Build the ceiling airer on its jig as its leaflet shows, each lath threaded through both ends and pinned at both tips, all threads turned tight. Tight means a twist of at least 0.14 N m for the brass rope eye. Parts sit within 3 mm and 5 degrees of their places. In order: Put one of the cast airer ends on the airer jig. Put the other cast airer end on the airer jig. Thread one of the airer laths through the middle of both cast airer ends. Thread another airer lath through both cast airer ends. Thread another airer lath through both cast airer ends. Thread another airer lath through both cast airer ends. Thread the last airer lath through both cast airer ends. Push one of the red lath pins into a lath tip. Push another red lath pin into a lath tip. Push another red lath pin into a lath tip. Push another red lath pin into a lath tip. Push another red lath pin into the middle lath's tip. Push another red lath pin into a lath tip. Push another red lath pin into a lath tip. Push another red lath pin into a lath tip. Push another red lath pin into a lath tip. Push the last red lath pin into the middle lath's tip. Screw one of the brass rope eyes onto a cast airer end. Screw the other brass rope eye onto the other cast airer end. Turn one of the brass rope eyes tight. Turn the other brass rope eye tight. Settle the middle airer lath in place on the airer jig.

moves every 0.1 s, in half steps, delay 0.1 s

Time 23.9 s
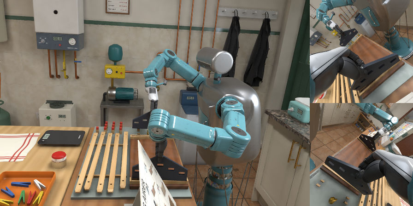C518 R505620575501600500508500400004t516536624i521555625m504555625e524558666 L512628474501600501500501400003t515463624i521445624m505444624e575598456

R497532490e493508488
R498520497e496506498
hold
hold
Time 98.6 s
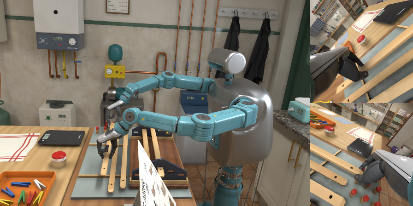C518 R450643592502594466400499493007t515531624i515562625m506544567e527591656 L457642500499600500600501508007t515469624i515438625m507456567e552598484

R532486604t502518494i503482493m500500497 L532484604t502486496i502514495m500500497e496484505
R532486604t502516495i503484494m500500497 L532484604t501487496
R533486603t502515495m500501498 L532486604i501513496m500499498
R533486606i503485495 L530486605
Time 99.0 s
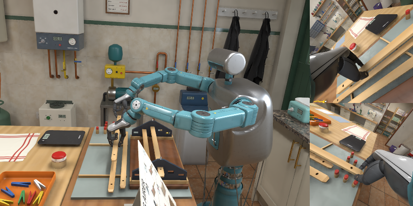C518 R456639614501594466400499493008t515531624i516562625m506544563e533588679 L464639521499600500600501509007t515469624i515438625m507456564e551594485

R530486605t502516495i502483494e549496581 L530486605
R532486604t502519494i503481493e554494574 L530484605t502486496i502514495e476484541
R532486604t502521493i503479492e556498570 L532486604e475482547
R533486606e558504564 L532484604e473482553
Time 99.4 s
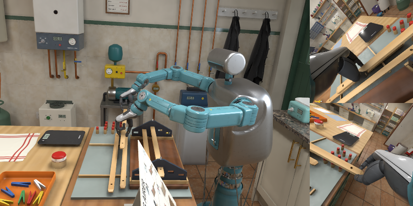C518 R463636636502594466400499492008t516531624i516562625m506545563e543587697 L470636543499600500600501509008t515469624i515438625m507455563e547592492

R533488606e559508558 L532486604e472486559
R532486604 L529486604t503484495i503516495e476486561
R532486604 L530486603t502483495i503517495
R532486604 L532484604
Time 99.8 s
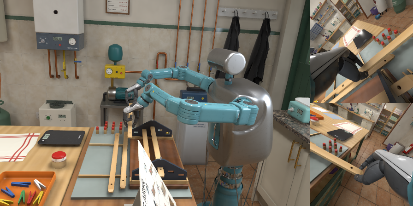C518 R470633658502594466400499492008t515531624i515562625m506545563e556588709 L476633566499600500600501508008t515469624i516438625m507455563e541589504

R532486604 L532484604
R530486603 L530484605502500499500t502485496i502515495
R530486603 L529486604t502488497i502512496e491484584
R532486604t502520493i503480493 L532486604t501490497i501511496
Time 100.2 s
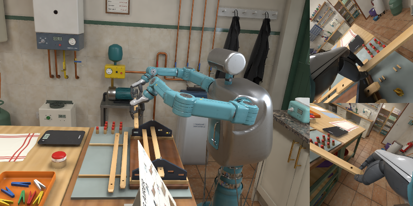C518 R476630680502594466400499492008t515531624i515562625m506545563e568591717 L483630588500600500600500509008t515469624i516438626m507455563e538587520

R535486602 L535486602t502491497i501509497
R549488591 L549486594t501492498i500508498
R567490577t502519494i503481493 L567488577t502489497i502510497
R586494550t502518494i503482493 L587492552t502485495i502514495e507484532
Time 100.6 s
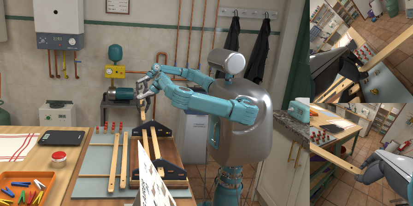C518 R485628700502594466400499492008t515531624i515562625m506545563e578593722 L492627608500600500600500509009t515470624i515438626m507455563e537585538

R597500524t502517495i503482494 L598500526t502485496e506478511
R584520509i503483494 L584520509e502490499
R563542500 L561542501t503483495i503517494e498510497
R533560497t502516495i503484494 L532560499t503482494e494528499
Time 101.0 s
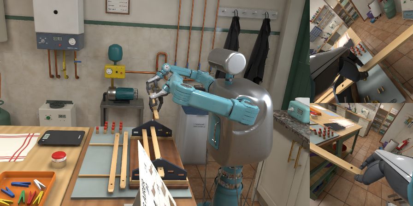C518 R503630706501594466400499493008t515531624i515562625m506545563e595597726 L510629614499600501600501508008t515469624i515438625m507455563e539582542

R510564497 L513564497e494530499
R502550496 L503550498t503483495
R500530497 L499530498
Rt502518494i503482494 L499514498
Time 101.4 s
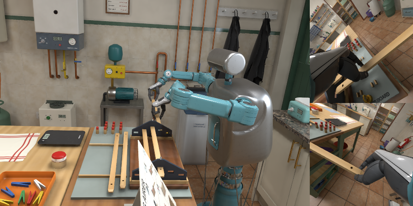C518 R506641705502594466400500492008t515531624i516562625m506545563e601599726 L513640613500600500600500509008t515469624i515438625m507455563e538587542

R500504500 L500504500
Li502516495
hold
hold
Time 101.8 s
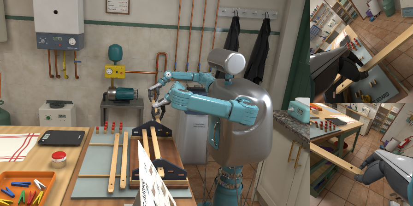C518 R506642705502594466400499492008t516531624i516562625m506545563e601599726 L513641613500600501600500508008t515469624i515438625m507455563e537588541

R500498490 L501502492499502498500t502485496i502515495
R499498483t502516495i502483494 L502504483t502487496i502514495
R500498477500500497500 L501504479t502488497i502513496
R500498477 L501502479i502512497
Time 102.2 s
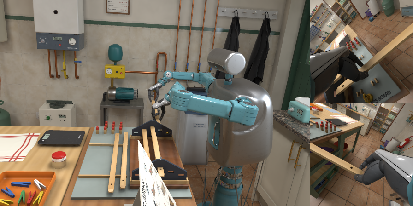C518 R506642703502594466400500492008t516531624i516562625m506545563e601599726 L513642611500600500600499507008t515469624i515438625m507455563e537588540

R501500482 L502500483498500501500t502488497i502511497
R500500487 L502500489t501491498i501509498
R501500492 L501500494t500497499i500503499
Lt500501500i500500499
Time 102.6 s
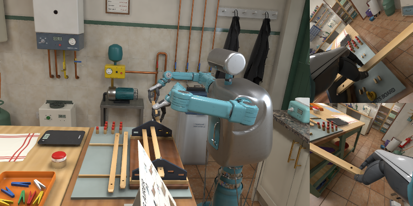C518 R506642700503594466400501492008t516531624i516562625m506545563e600599726 L513642608500600500600500508008t515469624i515437626m507455563e537588536

L500500500t500502500i500499500
Lt501502500i500499500
Lt501502500i500498500
Lt500505500i500495500m500500502
Ri502484495 Lt500504500
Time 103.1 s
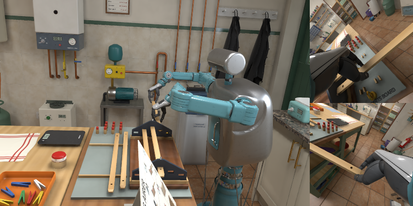C518 R506642699503594466400501492008t516531624i516562625m506545563e600599726 L513642607500600500600500507012t515472624i515435626m507455563e537588536

Li500497500m500501507
Lm500500506
Rt502515495 L500496500m500500506
Rt501514496i502485495 L500478500
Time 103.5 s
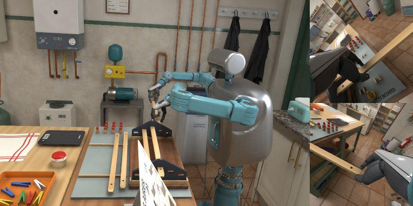C518 R506642699503594466400501492008t516531624i515562626m506545563e600599726 L513642607500600500600500507017t515476624i515431626m507456569e537588536

Rt501513496i502486495 L499454496
R502500486 L498428484500498500500m499500502
R503500468 L497412467500494500500t500499500i500502500m499501503e508452471
R504500439500498500500t501515495i502485495e497504500 L494422439500488500500t500495499i500506499m500501502e510456450
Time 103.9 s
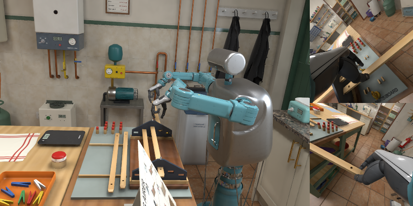C518 R506642698503594466400501492008t516531624i515562625m506545563e600599726 L513633606500600500600500508018t515476624i515431626m507456572e537584535

R506500415t502517495i503484495 L491444412500484500500t500498500i500502500m500500502e514452426
R507500397500498500500i503483494 L490474394499482498500m500500501e517462414
R509500390500498500500t502517494 L490490387499482498500e521476409
R510500387 L491500386499480498500
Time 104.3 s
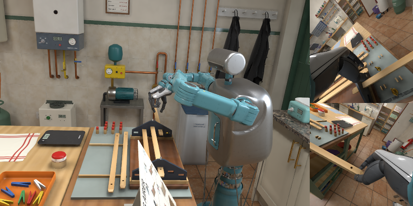C518 R508642682504594466400501491008t516531624i516562625m506545563e598599726 L512621589500600500598500518014t515473624i515433626m506457574e540574521

R510500387498498501500t501516495 L491502386500480500500
R508500388498496501500 L488502386500480500500
R508500388 L488502386499480498500
R510500387499498498500 L491502386499480498500e543508417
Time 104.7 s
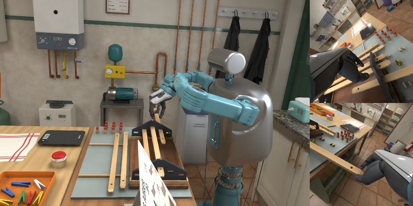C518 R510642658503594466401500489008t516531624i516562625m506545563e588597725 L510621565500600500595500532014t515474624i515433626m506457574e546575501

R510500387 L491502386497482500500e547506424
R510500387500498500500e403478458 L491500386498482501500e549510425
R508502388e400480451 L490502387500480500500e553518432
R508500388500498500500e399480436 L488500386500480500500e553516437
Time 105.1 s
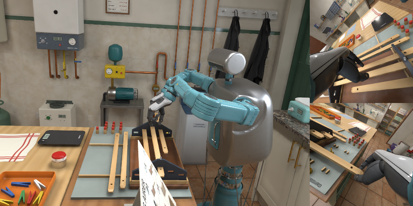C518 R512642635504594466401500488008t516531624i515562625m506545563e569594718 L508621541500600500590500545014t515474624i515433626m506457574e556578484

R509502390e401486427 L491502389499480498500e555514443
R509500403498498501500e418488429 L493504405498484501500
R506500422 L493510425498488501500
R504500449500498500500 L496514458500492500500
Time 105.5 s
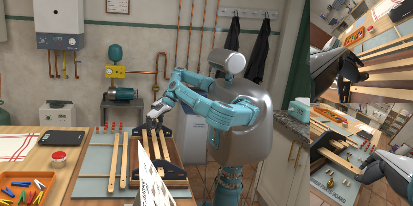C518 R514642612505594466401500487008t516531624i515562625m506545563e549590704 L506622519500600500583500556014t515474624i515433626m506457574e567581472

R503500470 L499516483
R500500487t500517494 L499510496
hold
hold
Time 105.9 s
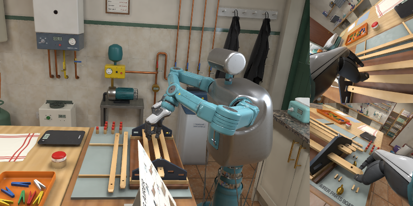C518 R514642604505594467401500486008t516531624i515562625m506545563e543590697 L505625513500600500581500559014t515474624i515433626m506457574e570583469

hold
Rt500518494i503481493
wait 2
R502502496
R501502492497498500500
R500502487
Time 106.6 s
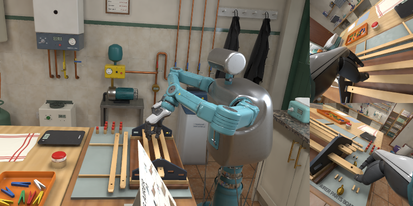C518 R514642604505594466401500486008t516531624i515562625m506545563e543590697 L505625513500600500581500559014t515474624i515433626m506457574e570583469

R500502487
R500500487
R502500489
hold
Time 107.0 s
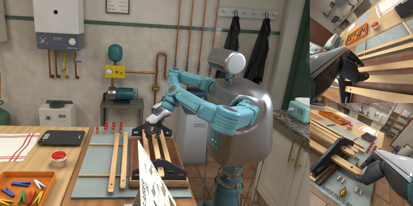C518 R514642601505594465401500486008t516531624i515562625m506545563e542590695 L505625513500600500581500559014t515474624i515433626m506457574e570583469

R500502497
hold
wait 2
R501500492502506499500t499509497i501490497
R502500486500512500500t500499500i500499500
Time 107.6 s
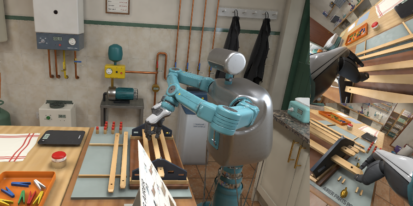C518 R514643601505594465401500486008t516531624i515562625m506545563e541590694 L505625513500600500581500559014t515474624i515433626m506457574e570583469

R502502483492510499500i500501500
R503502488479506499500t501501500i500499500
R500504490470502497500i500499500
R499504488465500497500
